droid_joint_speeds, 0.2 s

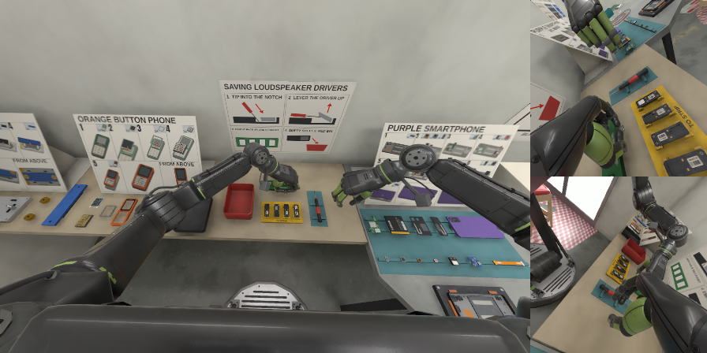R joints 46 67 -55 105 105 -68 -63, 395 -256 100, 2 0 -100, 2 100 0, 24, tips 15 27 125, 24 66 125, 6 66 126, -10 40 66, -21 39 60. L joints 51 11 -61 75 69 -64 -36, 478 -69 28, 0 -1 -100, -10 100 -1, 0, tips 18 -36 106, 19 -57 108, 7 -44 64, -10 -41 58, -21 -41 52. Torso joints 442. Base. Camera 98 0 604, 62 2 -79, 3 -100 0

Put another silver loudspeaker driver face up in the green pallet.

[0.00, 0.01, 0.00, 0.01, 0.00, 0.00, 0.01, 0.75, 0.000, 0.000, 0.000, 0.000, 0.000, 0.000, 0.000, 0.000, 0.000, 0.000, 0.000, 0.000, 0.000, 0.000, 0.000, 0.23, -0.32, 0.12, -0.95, 0.25, 0.04, -0.65, 1.00, 0.000, 0.000, 0.000, 0.000, 0.000, 0.000, 0.000, 0.000, 0.000, 0.000, 0.000, 0.000, 0.000, 0.000, 0.000, 0.000, 0.000, 0.000, 0.00]
